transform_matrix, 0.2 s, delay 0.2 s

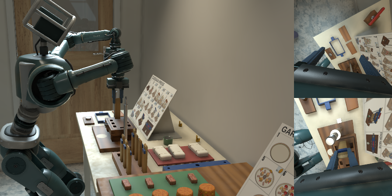R 389 60 187, 0 0 -100, 100 0 0, 27. L 440 383 305, 0 0 -100, 77 -63 0, 110. Base. Camera 39 -1617 658, 28 92 -26, 96 -28 3
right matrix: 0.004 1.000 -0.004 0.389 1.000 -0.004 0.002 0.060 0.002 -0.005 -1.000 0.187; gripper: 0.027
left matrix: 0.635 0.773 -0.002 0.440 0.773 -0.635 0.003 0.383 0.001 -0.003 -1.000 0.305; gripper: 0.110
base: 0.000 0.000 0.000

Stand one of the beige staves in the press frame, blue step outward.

right matrix: 0.004 1.000 -0.003 0.389 1.000 -0.004 0.002 0.060 0.002 -0.003 -1.000 0.181; gripper: 0.037
left matrix: 0.635 0.773 -0.002 0.440 0.773 -0.635 0.003 0.383 0.001 -0.003 -1.000 0.306
